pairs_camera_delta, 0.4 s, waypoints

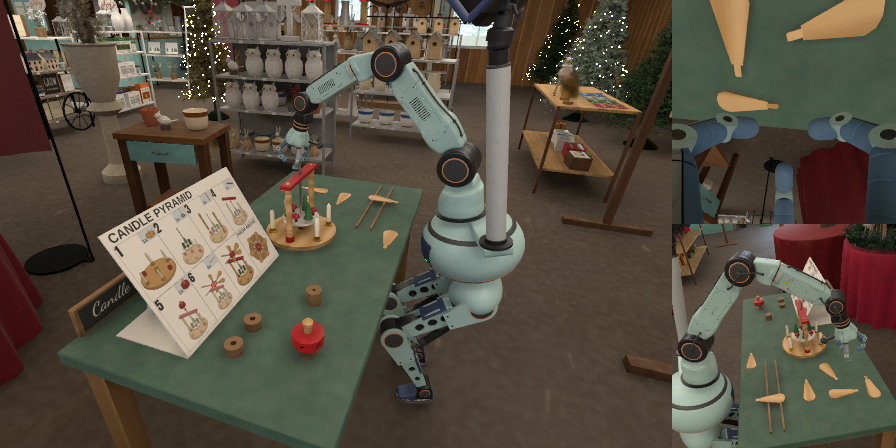R -172 -236 1476, -26 79 55, -69 26 -68, 51, tips 0 -34 138, 29 16 136, -28 16 136. Base. Camera 624, 2 -88 -47

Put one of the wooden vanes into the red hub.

position x=-19 y=+10 z=+132 rotation rx=-1.9 ry=-14.1 rz=-22.8 grip=+3 thumb thumb_x=+0 thumb_y=+0 thumb_z=-1 index index_x=+2 index_y=+1 index_z=+0 middle middle_x=-2 middle_y=+1 middle_z=+0 | base forward=+0 left=+0 turn_left=+0.0
